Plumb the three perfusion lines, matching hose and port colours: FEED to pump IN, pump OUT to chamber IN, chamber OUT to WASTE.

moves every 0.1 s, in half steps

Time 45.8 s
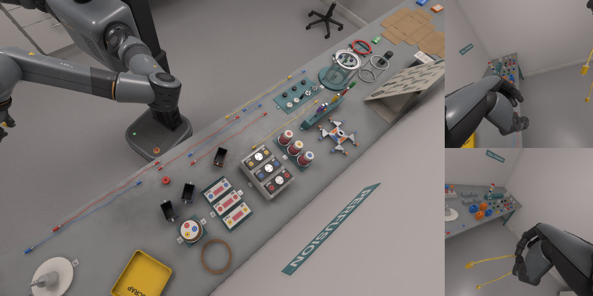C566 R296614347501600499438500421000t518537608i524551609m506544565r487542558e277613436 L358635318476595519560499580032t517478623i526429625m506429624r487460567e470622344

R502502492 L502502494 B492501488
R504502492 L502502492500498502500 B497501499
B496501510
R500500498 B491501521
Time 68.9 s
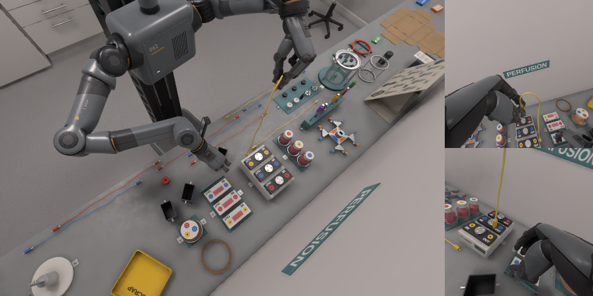C566 R516701324522595522571500430032t517522623i526571624m506571624r487540567e397659319 L547600341472591470429501570000t517460623i525440627m506468614r486457556e560613445

R556492503506512494500
R574488504509514490500
R576488509509514490500
R567490512506512494500
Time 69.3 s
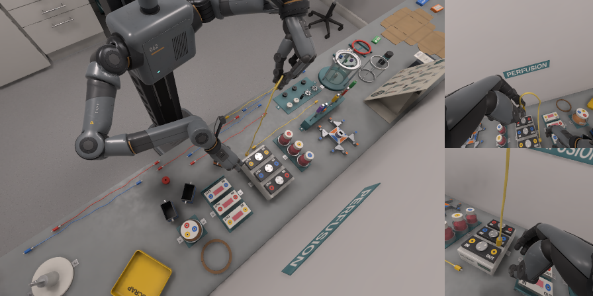C566 R531699325529592525564501423032t517522623i526571624m506571624r487540567e410665319 L547600341472591470429501570000t517460623i525440627m506468614r486457556e559613445

R553492517504508496500
R539494518
R523496515500502498500
R513498511e514500501
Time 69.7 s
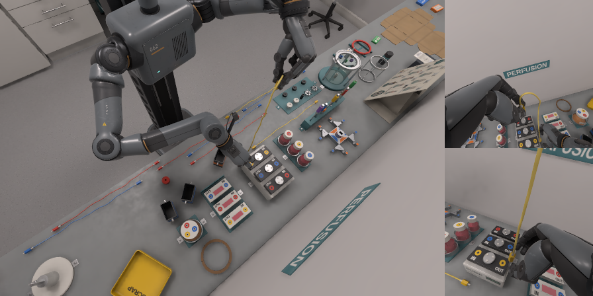C566 R540698328531591526561502421032t517522623i526571624m506571624r487540567e420668320 L547600341472591470429501570000t517460623i525440627m506468614r486457556e559613445

Re506494498
hold
hold
R500500502
Rt500502500i500498500m500498500
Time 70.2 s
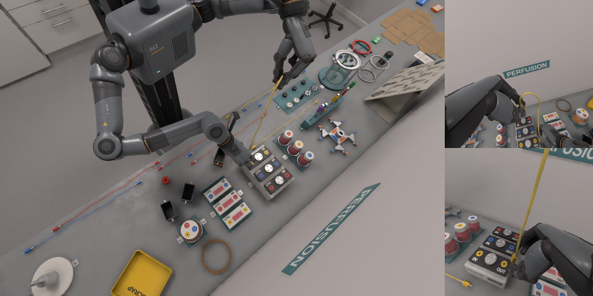C566 R541698329532591526561501421032t517522623i526571624m506571624r487540567e421667320 L547600341472591470429501570000t517460623i525440627m506468614r486457556e560613445

Rt500504500i500496500m500496500
R502498502
R502498502502500500500t500503500i500496500m500496500
Rt500503500i500496500m500496500
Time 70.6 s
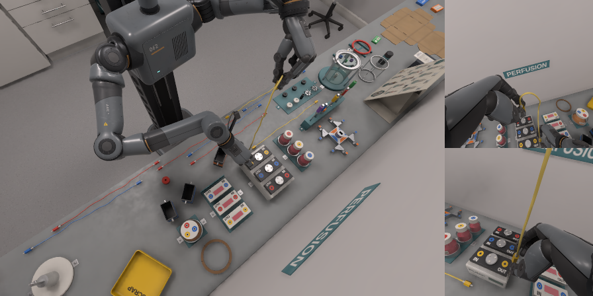C566 R541698329532591527561502421024t517526623i525567624m506566624r487540567e421667320 L547600341472591470429501570000t517460623i525440627m506468614r486457556e560613445

Ri500496500m500496500
Rt500503500i500496500m500496500
Ri500496500m500496500
Rt500503500i500496500m500496500
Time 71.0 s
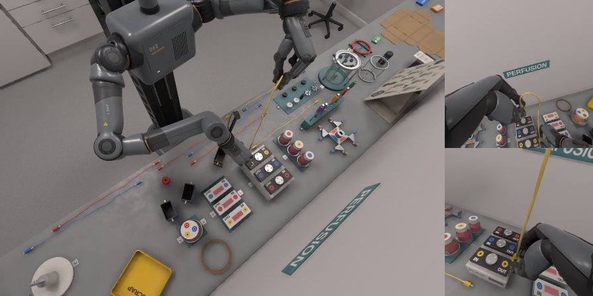C566 R541698329532591527561502421016t517529623i525562624m506561624r487540567e421667320 L547600341472591470429501570000t517460623i525440627m506468614r486457556e560613445

Rt500503500i500496500m500496500
R500500500t500503500i500495500m500496500
Rt500503500i500495500m500496500
Rt499503500i500495500m500496500
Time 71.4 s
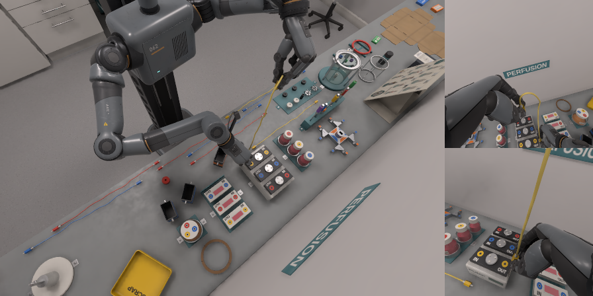C566 R541698329531591527561502421008t517532623i524557625m506556624r487540567e421667320 L547600341472591470429501570000t517460623i525440627m506468614r486457556e560613445

Rt500499500i500500499m500495500
Ri500500499m500495500
Rt502519494i499489496m500493496r500500498
Rt505538482i498480491m500486490r500500497
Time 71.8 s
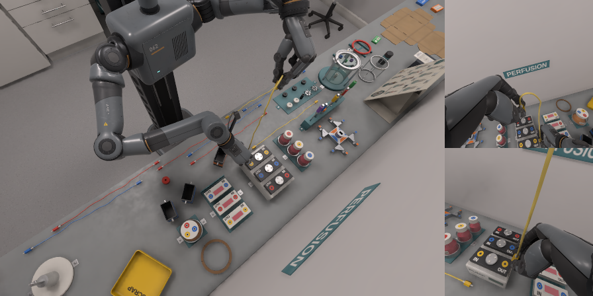C566 R541698329531591527561502421002t516535623i524557625m506549622r487540566e421667320 L547600341472591470429501570000t517460623i525440627m506468614r486457556e560613445

Rt508548470i498473486m500481485
Rt509542473i498470484m500486490r500500497
Rt510540474i497468483m500486491r500500497
Rt510540475i497467483r500500497
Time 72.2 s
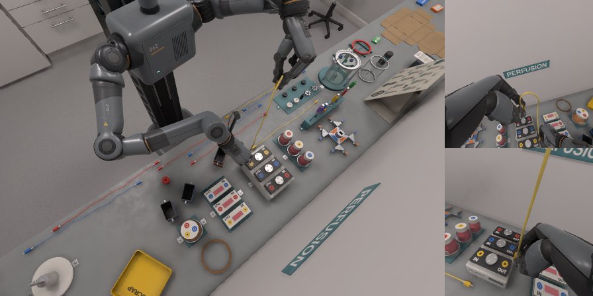C566 R541698329532591527561502421000t514540621i525559625m506546620r487540562e421667320 L547600341472591470429501570000t517460623i525440627m506468614r486457556e560613445

Ri497465482m500485491r500500497
Rt511541474m500485490r500500497
Rt505523490i498481492m500492495r500500499
Rt500501500i500500499m500501500r500500502
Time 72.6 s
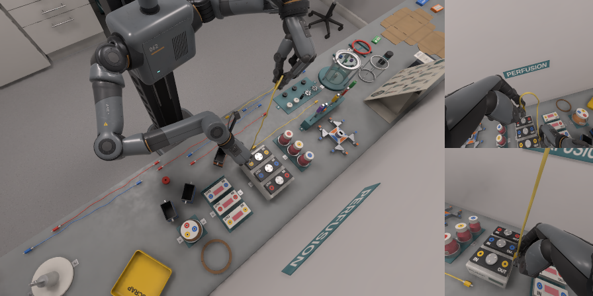C566 R541698329532591527561502421000t515538622i524558626m506545620r487540559e421667320 L547600341472591470429501570000t517460623i525440627m506468614r486457556e560613445

Rt500500499i500501500m500502500
Rt500500499i500502500m500502500
Rt499499499i500501499m500502499 Lt508458474
Rt499498500i500502499m500503500
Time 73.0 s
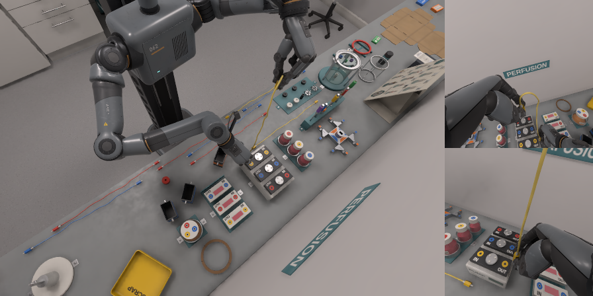C566 R541698329532591527561502421002t515536621i525561626m506548619r487540562e421667320 L547600341472591470429501570000t517459623i525440627m506468614r486457556e560613445

Rt500492501i501507499m500514503r500500502
Rt501486502i501512499m500520504r500500503
Rt502489502i501509500m500518504r500500504
Rt502493501i500504500m500511502
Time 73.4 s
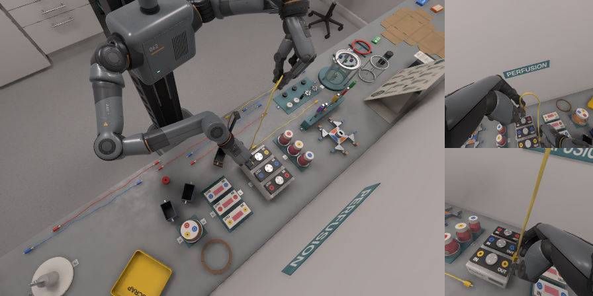C566 R541698329531591527561502421029t516524623i526572625m506567624r487540565e421667320 L547600341472591470429501570000t517459623i525440627m506468614r486457556e560613445

Rm500505501r500500502
hold
hold
Rm500501500
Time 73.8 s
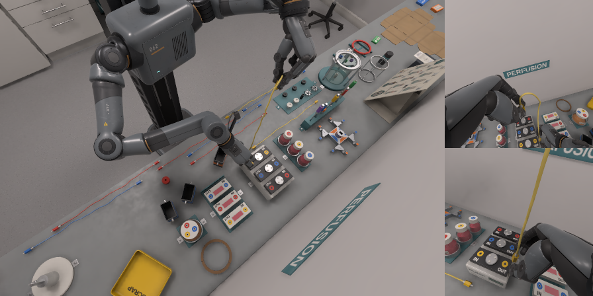C566 R541698329531591527561502421031t517523623i526571625m506570624r487540566e421667320 L547600341472591470429501570000t517459623i525440627m506468614r486457556e560613445

hold
hold
hold
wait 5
R500496500498500498500
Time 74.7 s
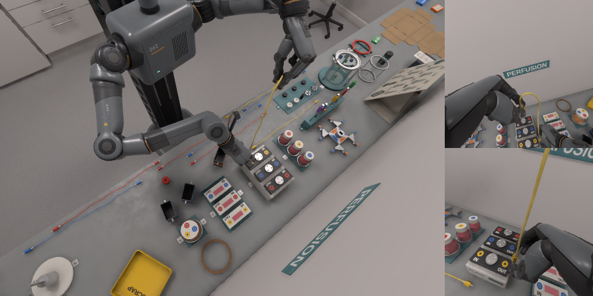C566 R541698329531591527561502421032t517523623i526571625m506571624r487540566e421667320 L547600341472591470429501570000t517459623i525440627m506468614r486457556e560613445

R498492502498500496500
R498490502498500496500
R498492502498500496500
hold
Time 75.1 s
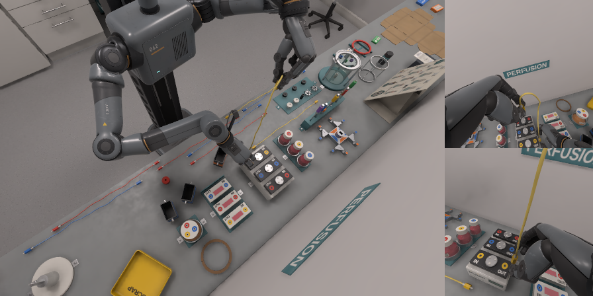C566 R541696329534590525561499421032t517523623i526571625m506571624r487540566e420667320 L547600341472591470429501570000t517459623i525440627m506468614r486457556e560613445

R500498500
hold
hold
R500500500500500502500t500502500i500496500m500498500
R500500500500500504500t500504500i499494500m500495500
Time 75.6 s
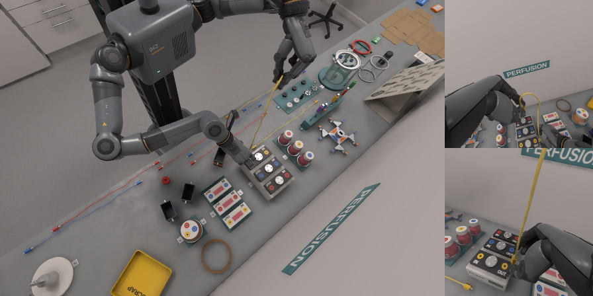C566 R541696329534591525561499421031t517523623i526571625m506571624r487540566e420667320 L547600341472591470429501570000t517459623i525440627m506468614r486457556e560613445

R500500500500500504500
Rt500504500i499494499m500495500
Rt500503500i499494499m500495500
Rt500503500i499495500m500495500
